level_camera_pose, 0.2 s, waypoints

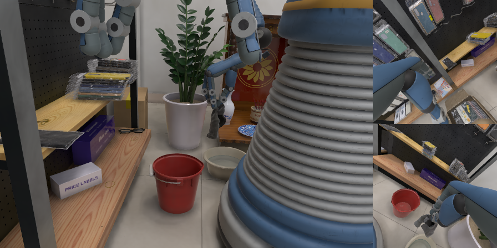R 143 313 1110, -5 100 0, -100 -5 4, 0, tips 25 65 198, 37 85 201, 7 82 198, -22 80 194. L -11 24 362, 0 100 0, 99 0 -16, 154, tips 26 17 196, 37 -167 198, 7 -168 200, -22 -169 194. Camera 712, 2 35 94, 100 -4 0
R536578527495600500400495504000t500500500i500500500m500500500r500500500 L497506341500600500599500484154t500500500i500500500m500500500r500500500

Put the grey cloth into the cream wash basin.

R544587539497600501400497505000t505532486i499476490m501494496
